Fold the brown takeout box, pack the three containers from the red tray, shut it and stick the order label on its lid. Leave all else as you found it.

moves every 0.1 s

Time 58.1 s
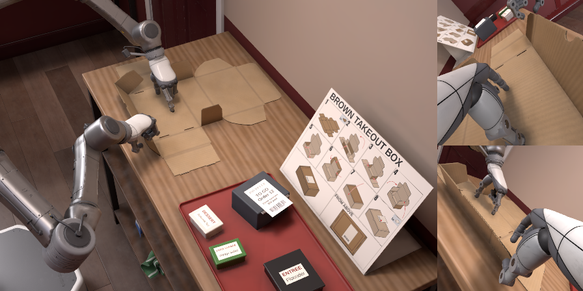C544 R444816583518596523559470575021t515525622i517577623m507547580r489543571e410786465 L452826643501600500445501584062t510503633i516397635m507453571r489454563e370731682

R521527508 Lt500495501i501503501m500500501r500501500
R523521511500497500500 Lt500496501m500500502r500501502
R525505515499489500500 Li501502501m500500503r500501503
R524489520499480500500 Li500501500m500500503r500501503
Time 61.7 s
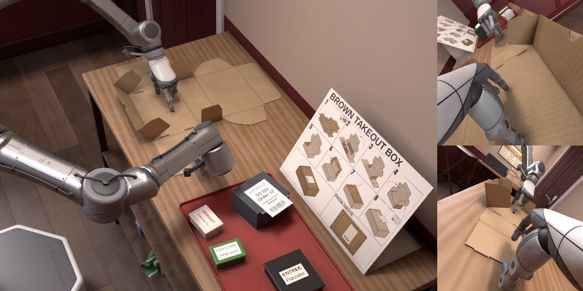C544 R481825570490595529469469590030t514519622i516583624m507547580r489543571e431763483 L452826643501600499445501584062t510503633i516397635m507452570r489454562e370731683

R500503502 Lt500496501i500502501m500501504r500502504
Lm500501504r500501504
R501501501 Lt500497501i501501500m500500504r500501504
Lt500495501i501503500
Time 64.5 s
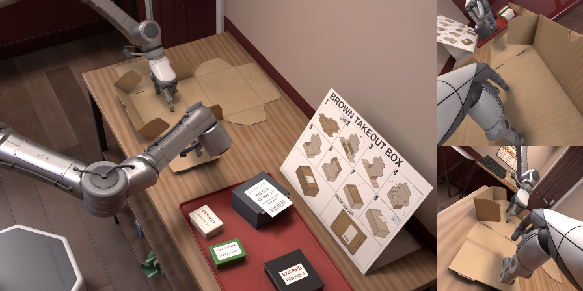C544 R478812576490595529469469590022t516527621i516583624m507547580r489543571e432757483 L452826643501600500445501584062t510503633i516397635m507452568r489454560e370731682

R511538478t499493501e496518501 Lt500495501i500504501m500500503r500501503
R505540491501500500500t499492501e498519506 Lt500496501i500503501m500501504r500502504
R501527502502500500500e499515507 Lt500497501m500501504r500501504
R496513512503500501500e500511507 Li500501500m500501504r500501504
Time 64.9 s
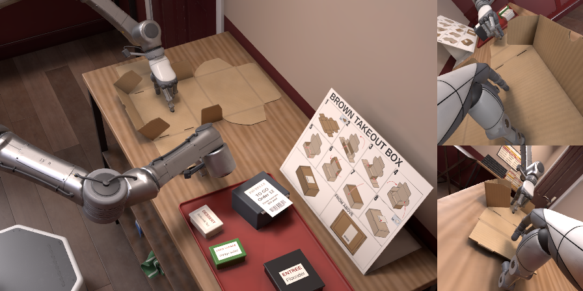C544 R481826571490594532469467589029t515519622i516583624m507547580r489543571e431764484 L452826643501600500445501584061t510503634i516397636m507453573r489455565e370731683

R493502518503500501500 Lt500494501i500505501
R490487524502500501500 Lt500489501i501509501m499500500r500500499
R489474526 Lt500486501i501512501m500500497r500500497
R490463525 Lt500486501
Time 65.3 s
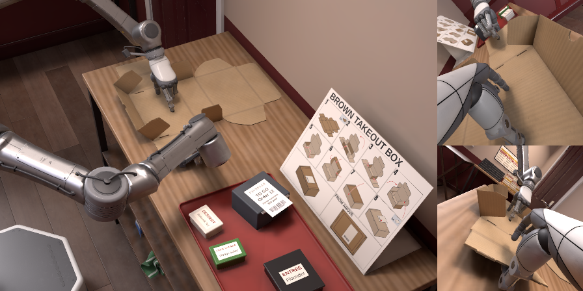C544 R476819580488593534470464588031t514518622i516583624m507547580r489543571e431764485 L452826643501600500445501584061t510503634i516398635m507453573r489456565e370731682

R490459524e506478501 Lt501487501i501511501m501500497r500499497
R489460526e506477503 Lt501490501i501508501m500500497r500499497
R488463529499500500500 Lt500492501i500506501m500499498r500499498
R486467534497500499500 Lt500493501i500504501m500499500r500500501
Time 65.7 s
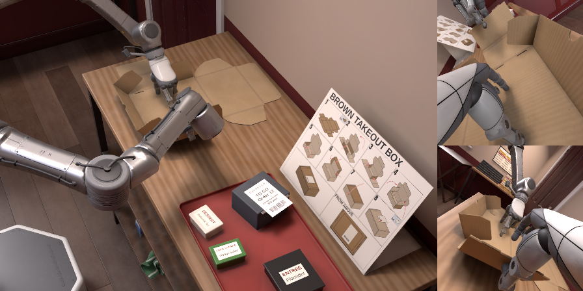C544 R472803591489594533470465589031t514518622i516583624m507547580r489543571e434755486 L452826643501600500445501584062t510503633i516397635m507452570r489454562e370731682

R484472539496500499500t500502501 Lt500495501i500503501m500500502r500500502
R482479543495500499500 Li500502501m500500504r500501503
R481486544495500498500e510485529 Lt500496501m500501504r500501503
R480493546495500498500t500502500e509485531 Lt500497501m500500504r500501504
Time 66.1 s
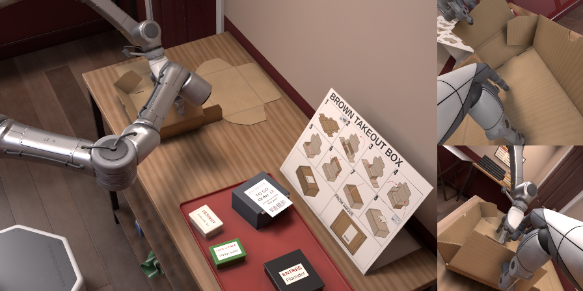C544 R464795607491596526469472591031t514518623i516583624m507547580r489543571e438748496 L452826643501600500445501584061t510503633i516397636m507453574r489456565e370731682

R482499544496500498500t500502499 Li501501500
R485503536496500499500 Lt500496500i501502500m500500502
R493500525497501499500t500501500i500498500 Lt500491501i501507501m500500499r500500499
R511484509498503499500t500499501i501494500 Lt500492501i500506501m500500497r500499497
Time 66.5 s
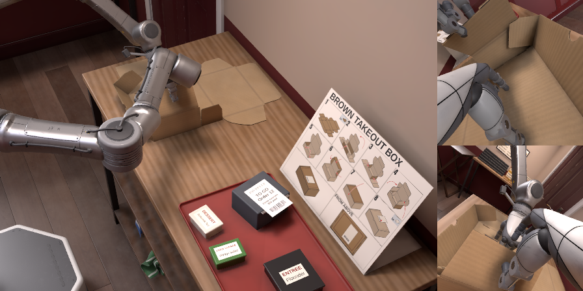C544 R460795620493598521469478593030t514519622i516582624m507547580r489543571e440745507 L452826643501600500445501584062t510503633i516397635m507453575r489456567e370731682

R530472497498506499500i501491500 Lt500493501i500505501
R544487495497507499500i501495500 Lt500495501i500504501r500500499
R551514500497507499500i500495500e502504524 Lt500496501i500503501m500500501r500501501
R554531504497507499500t500504499i500497499e502511534 Li501502501m500500502r500501502
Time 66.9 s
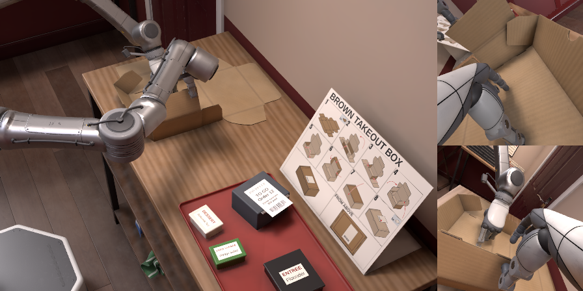C544 R478792618495598518478481596027t514517623i517574624m507547580r489543571e441743512 L452826643501600500445501584062t510503633i516397635m507453574r489456565e370731682

R554534505497507499500t501507499i501495498m500500498r500501499 Lt500497501
R553535505497507499500t501508498i501495498m500500497r500501498 Lm500500502r500500502
R548532504497506498500t501507499i501494499m500500497r500501497 Lt500496500i500502500
R530521503t500507499i500494499m500500498r500500497 Lt500492501i500507501m499500500r500499500
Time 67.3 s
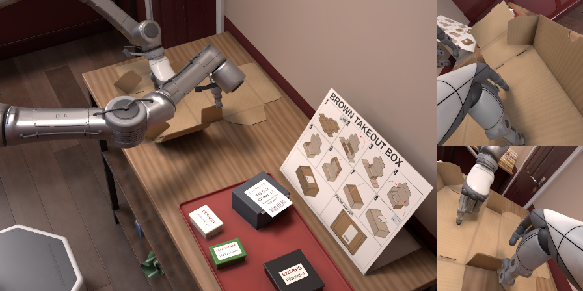C544 R498805619497599515486485598015t516526622i519567622m507547577r489544568e440749531 L452826643501600500445501584062t510503633i516397635m507453576r489456568e370730682

Rt500501501i499502502m500500503r500499502 Lt500489501i500509501m500500497r500500497
R502503500499501499500t500503501 Lt500491501i500507501r500500497
Rt500506499i500497499m500500502r500500502 Lt500493501i500505501m500500497r500500497
Rt501515496i502486494m500500497r500501498 Lt500494501i500504501r500499499
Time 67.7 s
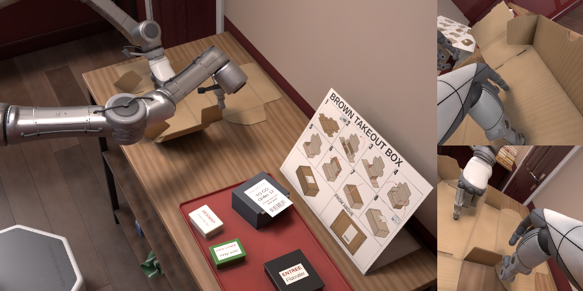C544 R499806619498599514487486598009t517532622i518567622m507547579r489543570e440749534 L452826643501600500445501584062t510503633i516397635m507453573r489456564e370731682

Rt500501500i500502501m500500501r500500501 Lt500495501i500503501m500500501r500500501
Lt500496501i500502501m500500502r500500502
Lt500497501m500500503r500501503
R500502501 Li501501500m500500503
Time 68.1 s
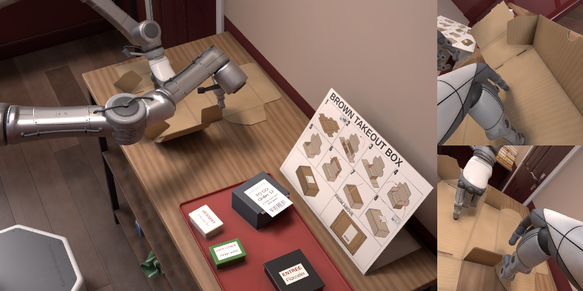C544 R499806620498599514487486598011t517532622i518570624m507547580r489543571e440750534 L452826643501600500445501584061t510503634i516397636m507453574r489456566e370731682

Lt500493501i501505500m500500501
Lt500488501i501510501m500500498r500499499
Lt501486501i501512501m500500497r500500497
Ri500499500 Lt500490501i500508501m500500497r500500497
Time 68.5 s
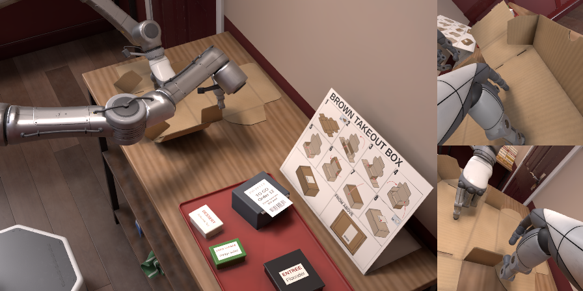C544 R499806620498599514487486598012t516531622i518571624m507547580r489543571e440750534 L452826643501600500445501584061t510503633i516397635m507453573r489456565e370730682

R501510500 Lt500493501i500506501m500500497r500499497
R500524500 Lt500494501i500504501m500500499r500499499
R500530501 Lt500495501i500503501m500500501r500500501
R500525501i500499500 Lt500496501m500500503r500501502
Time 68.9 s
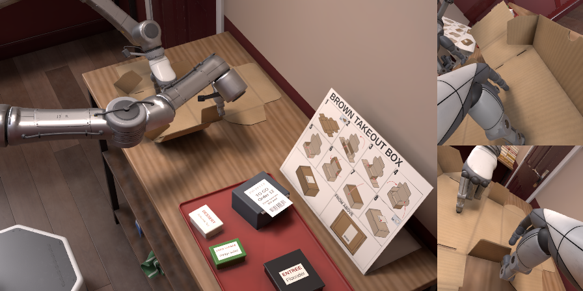C544 R499814619498599514487486598011t516531622i518570624m507547580r489543571e439754536 L452826643501600500445501584062t510503633i516397635m507453572r489455564e370730682

R500516500t500504500i500496500 Li500502501m500500503r500501503
Rt501505500i501494500 Lt500497500m500500503r500500503
R501502501 Li500501500
Rt501505500i501494500 Lt500493501i501505501r500500501
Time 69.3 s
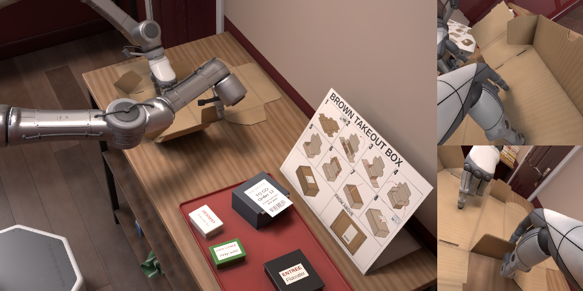C544 R499817619498599514487486598004t517536622i519564624m507547580r489543571e438756537 L452826643501600500445501584061t510503633i516397635m507453576r489456567e370731683

Rt501505500i500494500 Lt500493501m500500499r500500499
Ri500494500 Lt500495501i500504501
Rt501505500i501494499 Lt500496501i500503500
Rt501504500 Li500502500
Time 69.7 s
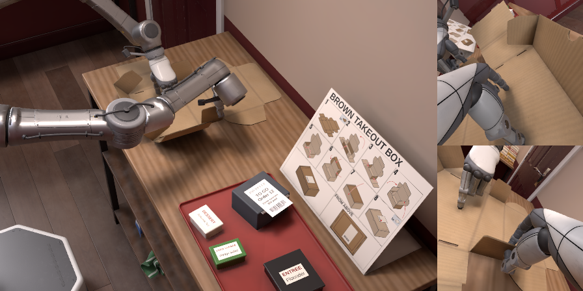C544 R499817619498599514487486598000t518541622i520558624m507547580r489543571e438756537 L452826643501600500445501584062t510503633i516397635m507453575r489456566e370731682

R498499500500499500500t500501500i500499499 Lt500497501m500500501r500500501
R494495499500498500500t501505498i501494497m500500498r500500498e502495492 Lm500500502
R488492496499497500500t501510495i502488493m500500496r500500497 Li500501501r500501502
R483489494499496500500t502514494i503486492r500500497 Lm500500502
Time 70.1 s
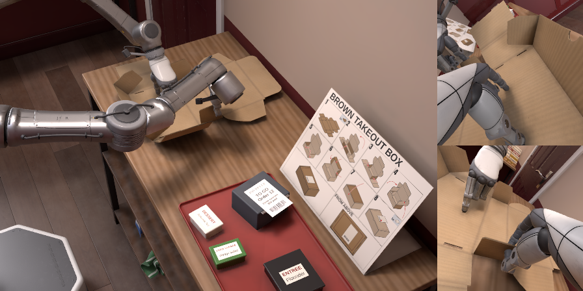C544 R495815618498599513483487598000t518542622i520556623m507547578r489543569e439754533 L452826643501600500445501584061t510503634i516397636m507453577r489456568e370730682

R479489493499495500500t501513494m500500496r500500497 Lt500498500
R477492492499494500500t501514494i503487492m500500497r500500497 Lt500496500i500503500r500500501
R475495490499494501500t501514494m500500497r500500497 Lt500491501i500508501m500500499r500499499
R474499489498495501500t501514494m500500497r500501497e501497477 Lt500489502i500509501m500500497r500500497
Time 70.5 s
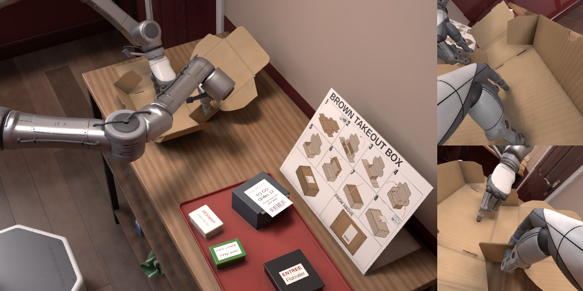C544 R487811615498599512477488596000t518542622i520556623m507547574r489543566e440752522 L452826643501600500445501584062t510503633i516397635m507453577r489456569e370730682

R475503490498495501500t501514494i503487493m500500497r500501497e500496480 Lt500492501i500507501r500500497
R475506490498494501500t501514494m500500497r500501497 Lt500493501i500505501m500500497r500500497
R477510490499494501500t501514494m500500497r500501497 Lt500495501i500504501m500500497r500499498
R478514491499495500500t501513494m500501497 Li500503501m500500499r500499500
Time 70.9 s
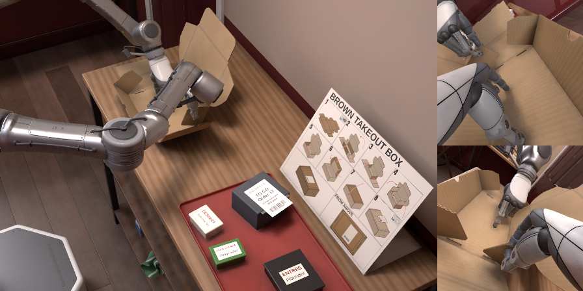C544 R476813611498599510469490594000t518542622i520556623m507547570r489545562e440751513 L452826643501600500445501584061t510503633i516397636m507453573r489456564e370731682

R481515492499496500500t501513494r500501498 Lt500496501i500502501m500500501r500500502
R486514495498496501500t501513494r500502499 Li501502500m500500503
R493511498t501514495m500501499 Lt500492501i501506501m500500502
R498508500t501513495 Lt500488501i501510501m500500499r500499499
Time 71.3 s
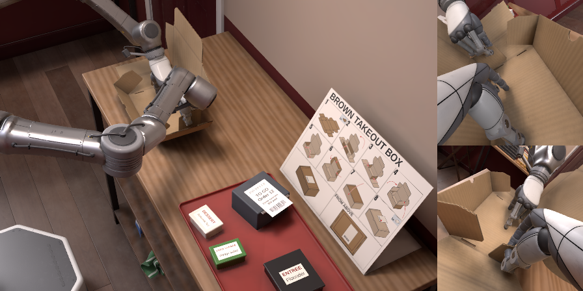C544 R471816608497600508465491593000t518542622i520556623m507548568r489547560e440753510 L452826643501600500445501584061t510503634i516397636m507453575r489456566e370731682

R501507501t501513495 L497512502t500490501i501508501r500500499
Rt501514495 L497498502t500497501i501501501m500500502r500500502
Rt501513495 L497485503t499504500i501495500m500500505r500501505
Rt501514495 L498474506t499509499i501492499m500500506r500501505
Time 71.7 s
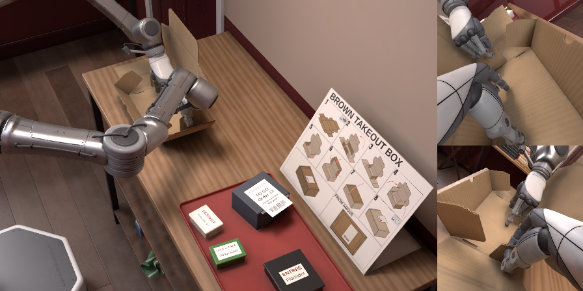C544 R472817609497600508465491593000t518542621i520556623m507549568r489547560e440753510 L452823645500600500446500584063t510503634i517394636m507453578r489456569e369728683

Rt501514495 L497459506498500499500
Rt501514495 L496447504496501498500
Rt501514494 L492442508494503496500t500501500
Rt501514494 L484446516493503496500
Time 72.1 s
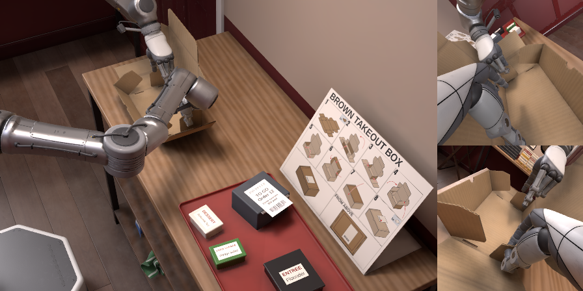C544 R472817609497600508465491593000t518542622i520556623m507549568r489547560e440753510 L450802647504600494448507585071t509508633i517390635m507453580r489457571e363716687

Rt501514494 L473458529492503496500
Rt501514494 L464470539492503496500e461493532
Rt501514494 L459486542492504494500
Rt501514494 L459498539491504491500
